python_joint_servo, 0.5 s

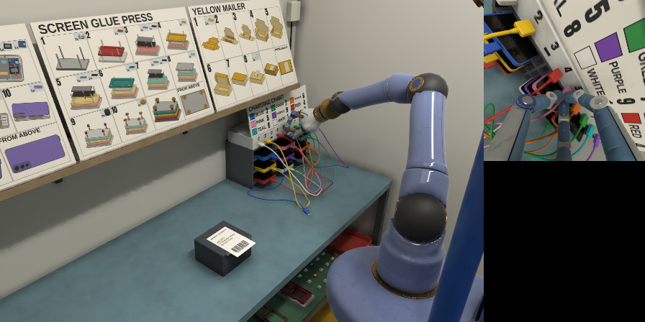R joints 72 46 48 87 7 18 7, 648 -339 186, 78 1 -62, 32 -86 39, 4, tips 0 -11 145, 7 4 144, -10 5 145. Torso joints 461. Base. Camera -128 827 759, 59 -67 -45, -76 -66 0
arm.servo_j([1.258, 0.801, 0.845, 1.520, 0.125, 0.320, 0.124])
arm.gripper.move(0.004)
arm.move_thumb(0.000, -0.011, 0.145)
arm.move_index(0.007, 0.004, 0.144)
arm.move_middle(-0.010, 0.005, 0.145)
torso.move(0.461)
base.move(0.000, 0.000, 0.000)

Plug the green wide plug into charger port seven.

arm.servo_j([1.256, 0.803, 0.846, 1.518, 0.125, 0.319, 0.123])
arm.gripper.move(0.022)
arm.move_thumb(0.000, -0.018, 0.147)
arm.move_index(0.015, 0.009, 0.147)
arm.move_middle(-0.018, 0.011, 0.147)
